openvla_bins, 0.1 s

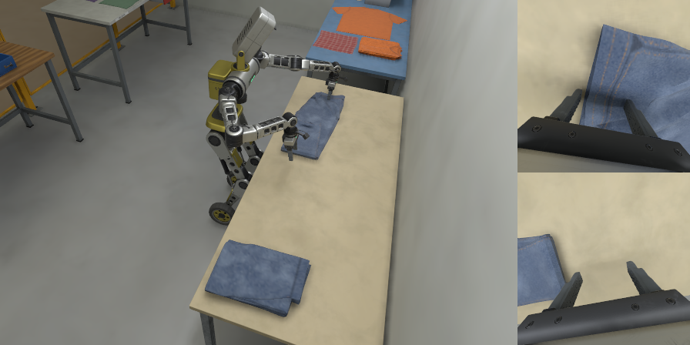R 180 -101 1855, 15 73 66, -32 67 -67, 80. L 499 -542 2495, -5 73 68, -31 63 -71, 76. Base. Camera 2205, 4 -70 -72

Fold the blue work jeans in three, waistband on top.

128 128 128 128 128 128 186 128 129 128 128 128 128 176 128 128 128
